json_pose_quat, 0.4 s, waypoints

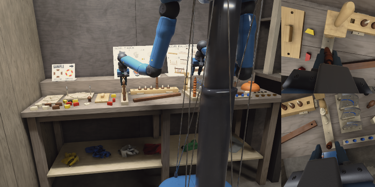R 357 -61 213, 41 1 -91, 0 -100 -1, 42. L 485 483 131, 32 0 -95, 0 -100 0, 24. Base. Camera -1047 484 478, 96 -8 -27, -9 -100 -3
{"right": {"position": [0.357, -0.061, 0.213], "rotation": [0.003, -0.977, 0.000, -0.211], "gripper": 0.042}, "left": {"position": [0.485, 0.483, 0.131], "rotation": [0.000, -0.987, -0.002, -0.160], "gripper": 0.024}, "base": [0.000, 0.000, 0.000]}

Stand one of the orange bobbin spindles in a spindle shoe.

{"right": {"position": [0.357, -0.062, 0.212], "rotation": [0.001, -0.978, 0.000, -0.210]}, "left": {"position": [0.486, 0.482, 0.152], "rotation": [-0.001, -0.987, -0.002, -0.159], "gripper": 0.001}}
